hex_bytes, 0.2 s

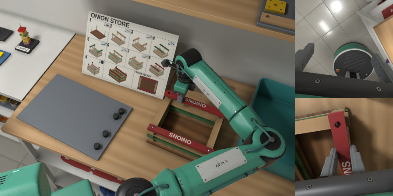R 159 926 668, -1 100 -4, 42 4 91, 23. L -701 848 521, 0 100 0, 91 0 40, 110. Base. Camera 1060, 2 81 58, 100 -2 0

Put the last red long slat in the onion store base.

80E80A86F80C7C1806FFE7FC8017FD800800800000800800800
